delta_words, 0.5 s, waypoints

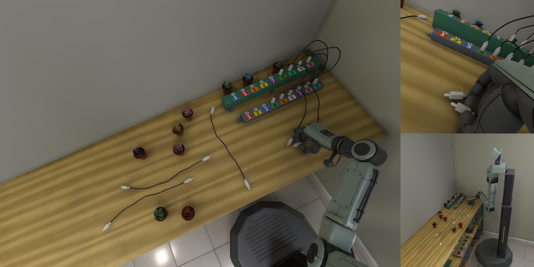R 336 839 272, -24 97 -2, -33 -7 94, 0, tips 23 42 127, 25 67 131, 8 53 84, -13 49 75. Base. Camera 840, -10 92 37, 99 11 0

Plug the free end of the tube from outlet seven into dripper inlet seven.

R left 4 up 40 away 9 tipaway 2 ccw 3 tipright 3 open 1t503523488i504476484m500501493r500501495 B500500500
